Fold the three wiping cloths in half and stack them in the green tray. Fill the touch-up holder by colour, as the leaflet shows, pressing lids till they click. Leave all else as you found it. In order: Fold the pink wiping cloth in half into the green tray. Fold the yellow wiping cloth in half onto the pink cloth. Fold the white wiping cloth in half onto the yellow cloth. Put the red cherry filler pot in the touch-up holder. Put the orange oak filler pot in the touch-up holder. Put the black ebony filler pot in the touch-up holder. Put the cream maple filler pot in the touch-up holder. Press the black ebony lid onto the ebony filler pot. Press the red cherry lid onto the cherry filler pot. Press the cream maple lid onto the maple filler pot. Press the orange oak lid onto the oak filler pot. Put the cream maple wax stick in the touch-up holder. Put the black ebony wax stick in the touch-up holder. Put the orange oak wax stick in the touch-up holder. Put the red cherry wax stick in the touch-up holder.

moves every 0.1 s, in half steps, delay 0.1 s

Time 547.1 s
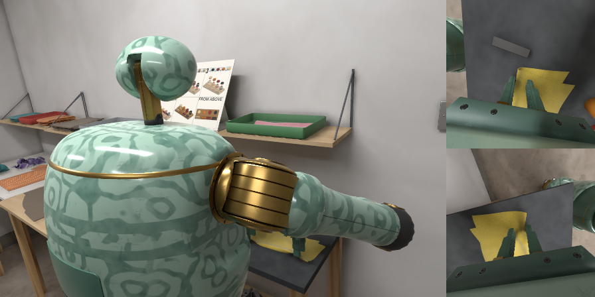C517 R546648444500600499438499421023e576587379 L511649473500600500562500579023e451563497

R496482498 L494476497500482500500
R502474500500500500506 L502472500500470500510
R506474501 L508476505500464500500
R508482501 L509482507500462500500
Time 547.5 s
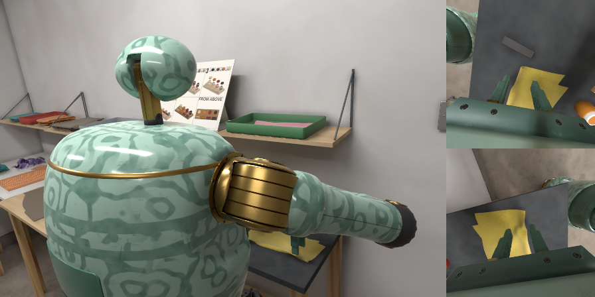C517 R546644444500600500438500421036e577585378 L511644472500600500549500587044e450559498

R510490501500502500500 L511490509500462500500
R512496503500504500500 L513496511500464500500
R516500503500506500500 L517498514500464500500
R518500506500506500500 L519498516500464500500
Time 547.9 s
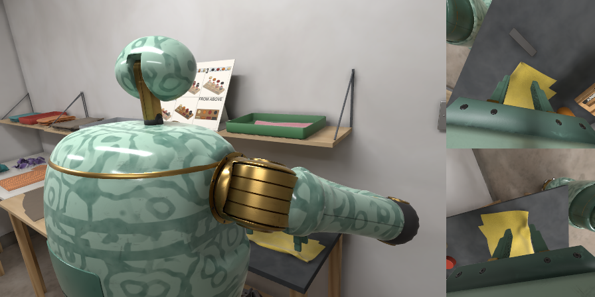C517 R548642445500600500437500422036e577583378 L513643475500600500523500597044e452557498

R519500508500504500500 L521500518500464500500
R521500508500504500500 L522500518500464500500
R521498508500504500500 L524500520502464498500
R523498508500504500500 L524498522502464498500
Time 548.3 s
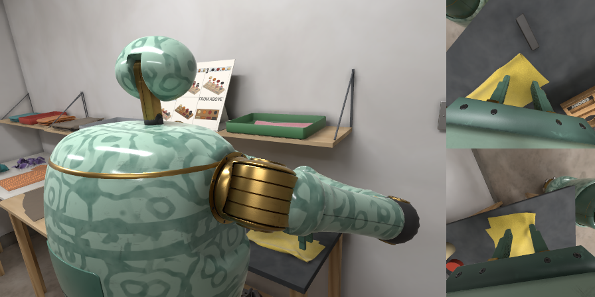C517 R553643446500600500434500425036e578583378 L518643479500600500496500600044e455557496

R521498508500504500500 L524498522500462500500
R521500508500506500500 L522498522500464500500
R519500508 L522500520500464498500
R518500506500504498500 L520500520500464498500
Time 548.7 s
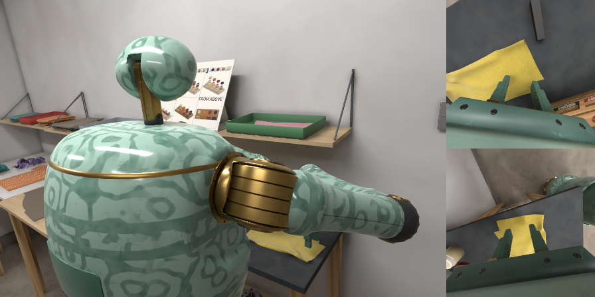C517 R557643448500600500431499427036e578582379 L523642484500600500469500595044e458557494

R518502506500504498500 L519502518500464500500
R518504506 L519504518502464500500
R516508503502502500500 L519508518502464500500
R514510503502504500500 L519510518502464498500
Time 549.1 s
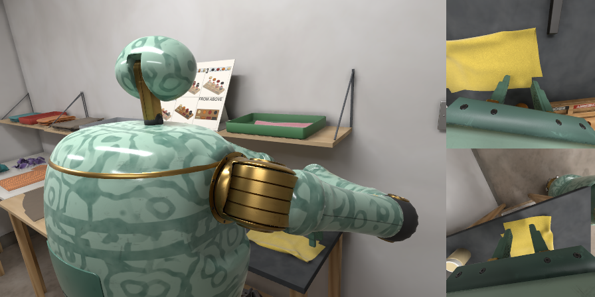C517 R561643450500600500430500428036e578582379 L528643487500600500445500584044e461559492

R516512503500504500500 L517512518500462498500
R514512505 L517512516500464500500e520508482
R510510503500502500500 L513510513500472500500
R506508501 L509504509500482498500
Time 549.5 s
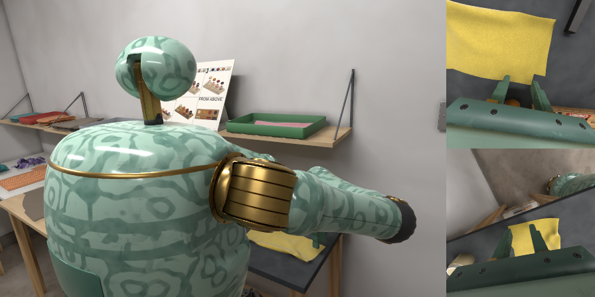C517 R564646451500600500429500430036e577583379 L531646491499600500425500566044e465561488

L504502504
R500500500 L500500500502498500500
L500500498
L500498498500500500500
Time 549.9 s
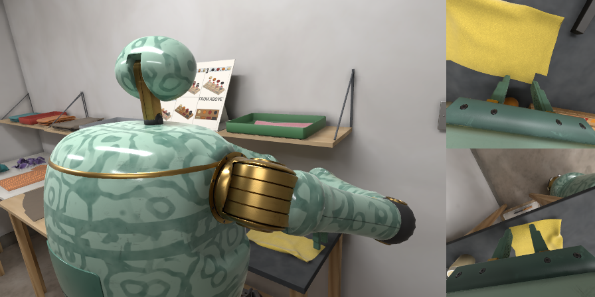C517 R565647451500600500428500430036e577584379 L532647492500600500421500562044e466562487

R500500500 L500500500
R500508500 L500510498
R498518498 L501518494
R498518498 L501518492
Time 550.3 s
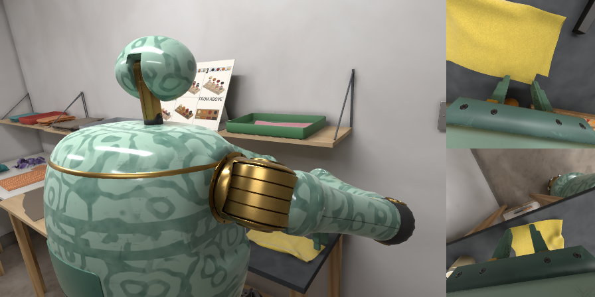C517 R565648451500600500428500430036e576584380 L532648492500600500421500562044e467562487

R498514498 L503512494
L500506498
hold
hold
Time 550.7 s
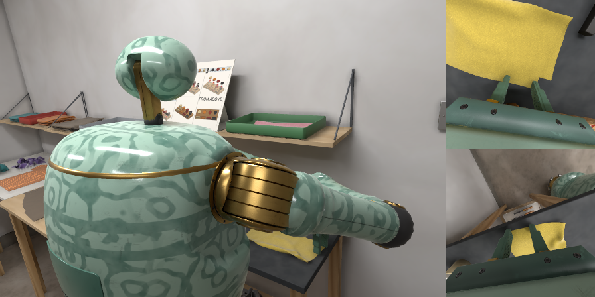C517 R565651451500600500428500430036e576586379 L532651491500600500421500562044e467565485

L500500498
R498500500
R498502500 L500502498
R500504500 L498504500
R500506500 L498504500
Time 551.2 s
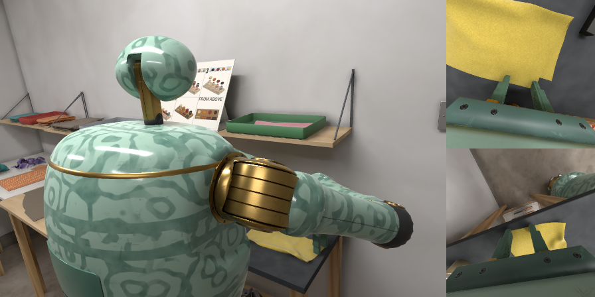C517 R565651451500600500428500430036e576586379 L533651491500600500421500562044e468565485

R498506500 L500504500
R498504498 L500504500
R498506498 L500506500
hold
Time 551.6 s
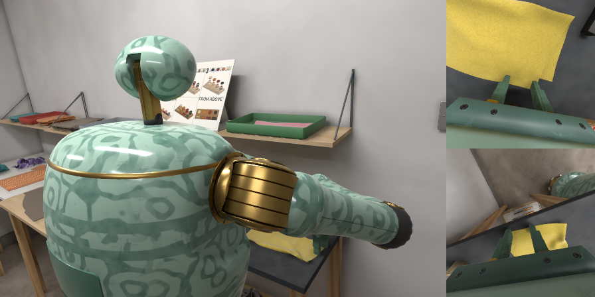C517 R565652451500600500428500430036e575586380 L532652491500600500421500562044e468566485

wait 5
L500504500500500500500
hold
hold
hold
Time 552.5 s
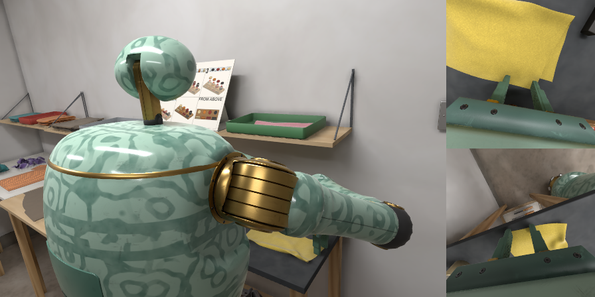C517 R565652451500600500428500430036e575587379 L533652491500600499421501562044e467566485

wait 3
L500506500
L500506498500500498500
hold
L500504500
R498504498498500500494 L500504500500500500492
hold
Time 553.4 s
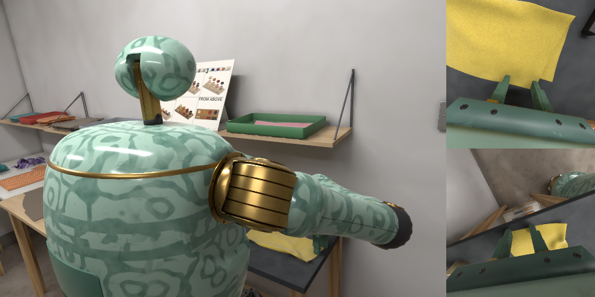C517 R565652451500600500428500430036e575587379 L532652491501600499422501562044e467566486

R500506500 L500506500
hold
R500504500500500500493 L500506500500500500492
hold
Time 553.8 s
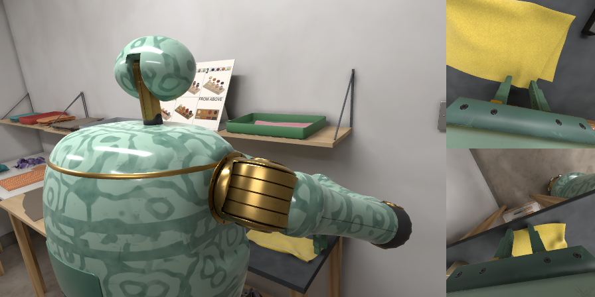C517 R565652451500600500428500430030e575586380 L533652491501600499422502562037e467566486

hold
R500506500
R500506500500500500494 L500504500500498500491
L500506500
L498506500500500500500
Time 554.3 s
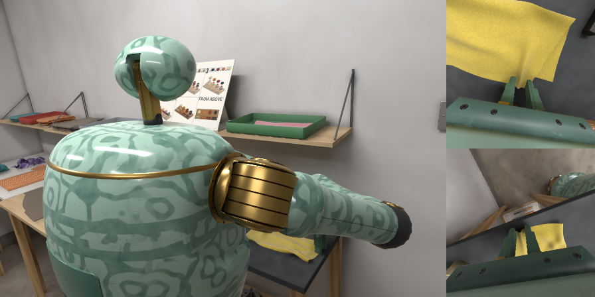C517 R565652451500600500428500430019e575586380 L533652491501600499421502562021e467566485

R500504498
R500504498500502500493 L500506500500500500492
R500506500
hold
